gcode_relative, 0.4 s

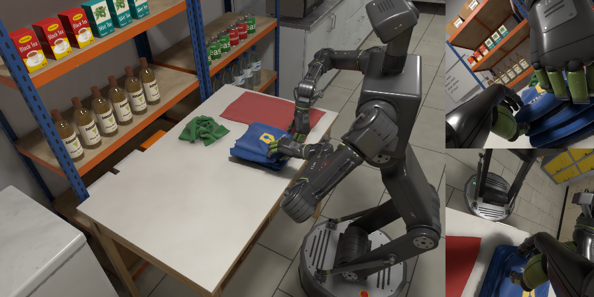R 348 -68 914, 58 -7 -81, -63 60 -50, 35, tips 15 21 124, 21 71 126, 4 71 125, -13 72 122, -28 71 109. L 379 68 913, 60 -11 -79, -79 12 -61, 32, tips 16 -23 125, 21 -71 125, 4 -69 125, -12 -67 121, -28 -69 109. Base. Camera 79 1121 1872, 35 -68 -64, -92 -39 -10

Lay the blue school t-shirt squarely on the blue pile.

T1 G91 G1 X-0.4 Y0.4 Z1.0 A0.0 B0.0 C0.0 S32.0
T1 M100 (thumb) 0.1 1.8 0.1
T2 G91 G1 X-0.5 Y0.3 Z0.5 A0.0 B0.0 C0.0 S31.1
T2 M100 (index) 0.3 1.1 0.0
T2 M100 (middle) 0.4 1.0 0.2
T2 M100 (little) 0.3 -0.9 -0.3
